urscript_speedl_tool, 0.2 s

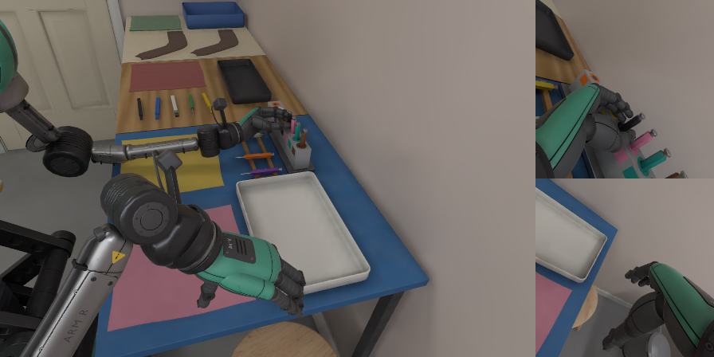R -6 419 253, 0 100 0, 98 0 17, 96, tips 15 -12 123, 21 106 124, 4 106 125, -13 107 122, -28 104 102. L 74 481 817, 100 5 -4, -4 6 -100, 18, tips 14 -31 125, 24 -63 126, 7 -64 127, -10 -41 59, -22 -40 53. Base. Camera 1349, 3 64 76, 100 -5 0

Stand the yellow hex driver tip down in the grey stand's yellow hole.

speedl(in_tool([0.000, 0.000, 0.000, 0.00, 0.00, 0.00]), a=5) # right
rq_move(0) # right
set_thumb([0.000, 0.000, 0.000]) # right
set_index([0.000, 0.000, 0.000]) # right
set_middle([0.000, 0.000, 0.000]) # right
set_ring([0.000, 0.000, 0.000]) # right
set_little([0.000, 0.000, 0.000]) # right
speedl(in_tool([0.000, 0.000, 0.000, 0.00, 0.00, 0.00]), a=5) # left
rq_move(204) # left
set_thumb([0.000, 0.000, 0.000]) # left
set_index([0.000, 0.000, 0.000]) # left
set_middle([-0.001, -0.001, -0.005]) # left
set_ring([0.000, 0.001, 0.012]) # left
set_little([0.000, 0.001, 0.005]) # left
set_base([0.000, 0.000, 0.00])
